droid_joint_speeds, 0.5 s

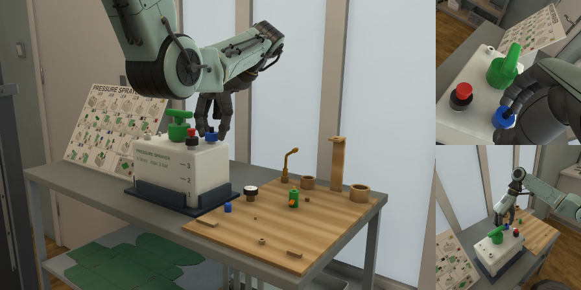R joints -60 20 84 39 -100 -68, 216 490 180, -9 -10 -99, -75 66 0, 35, tips 19 29 149, 31 84 150, 8 83 150, -14 48 79. Torso joints 813. Base. Camera 301 -458 385, -7 97 -24, 100 7 -1

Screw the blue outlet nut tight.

[0.00, 0.01, -0.02, 0.00, 0.00, -0.02, 0.71, 0.000, 0.004, 0.000, 0.000, -0.004, 0.000, 0.000, -0.003, 0.000, 0.000, 0.000, 0.000, 0.000, 0.000, 0.000, 0.000]
